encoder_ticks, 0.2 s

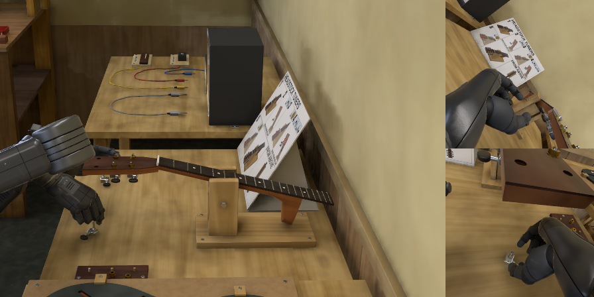R joints 121 4 -110 118 69 -91 164, 434 34 50, 22 26 -94, 75 -66 0, 20, tips 15 23 124, 15 71 125, 6 44 74, -10 40 66, -22 39 60. L joints 9 5 0 135 26 -39 81, 505 139 155, 58 -81 14, -81 -58 0, 14, tips 15 -26 124, 16 -67 125, 7 -43 74, -10 -40 66, -21 -39 60. Torso joints 175. Base. Camera 295 -1468 865, 28 88 -39, 96 -30 2
3425,2090,797,3392,2830,1012,3909,20,15,23,124,15,71,125,6,44,74,-10,40,66,-22,39,60,2156,2103,2045,3579,2348,1609,2964,14,15,-26,124,16,-67,125,7,-43,74,-10,-40,66,-21,-39,60,175,0,0,2048

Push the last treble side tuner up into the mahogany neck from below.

3414,2089,801,3385,2822,1000,3909,20,15,22,124,15,72,125,6,44,74,-10,40,66,-21,39,60,2155,2103,2044,3577,2348,1610,2964,14,15,-26,124,15,-67,125,7,-43,74,-10,-40,67,-21,-39,60,175,0,0,2048
